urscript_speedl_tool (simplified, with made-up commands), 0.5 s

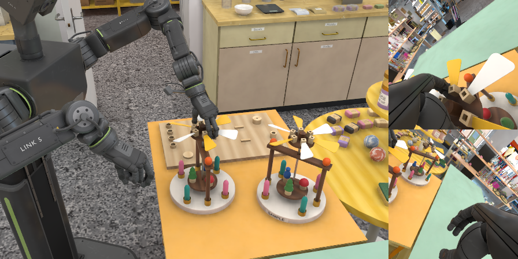R -140 575 649, 0 100 0, 100 0 -9, 30, tips 12 18 104, 20 61 105, 6 60 105, -8 34 55, -18 33 50. L 24 656 973, 0 100 4, -63 -3 77, 72, tips 12 3 105, 20 -82 106, 5 -81 105, -8 -36 47, -18 -35 43. Base. Camera 909, 0 56 83, 100 1 0

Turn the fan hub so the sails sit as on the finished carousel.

right: speedl(in_tool([0.000, 0.000, 0.000, 0.00, 0.00, 0.00]), a=5)
right: rq_move(160)
right: set_thumb([0.000, 0.000, 0.000])
right: set_index([0.000, 0.000, 0.000])
right: set_middle([0.000, 0.000, 0.000])
right: set_ring([0.000, 0.000, 0.000])
right: set_little([0.000, 0.000, 0.000])
left: speedl(in_tool([-0.002, 0.000, -0.005, 0.00, 0.00, 0.00]), a=5)
left: rq_move(16)
left: set_thumb([0.000, 0.041, -0.002])
left: set_index([0.001, -0.020, -0.004])
left: set_middle([0.000, -0.023, 0.000])
left: set_ring([0.000, 0.000, 0.000])
left: set_little([0.000, 0.000, 0.000])
set_base([0.000, 0.000, 0.000])
